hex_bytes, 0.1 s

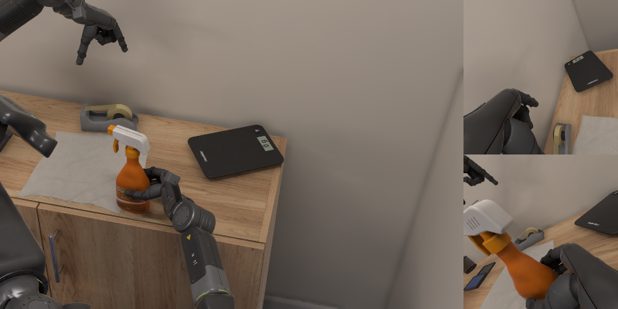R -157 1118 1197, -89 34 31, 33 0 94, 44, tips 16 19 124, 21 78 125, 4 78 125, -12 78 121, -28 73 109. L -251 903 1418, 0 100 0, -83 0 -56, 72, tips 15 12 123, 15 -105 124, 6 -44 75, -10 -40 68, -21 -38 64. Camera 1990, 4 64 76, 100 -6 0

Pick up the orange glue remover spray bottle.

8238047FB800800800B098008008008008008008008008008008008008008008008097F98078138147E34D08027DC80C80285D8178008008008008008007FD7F37D1
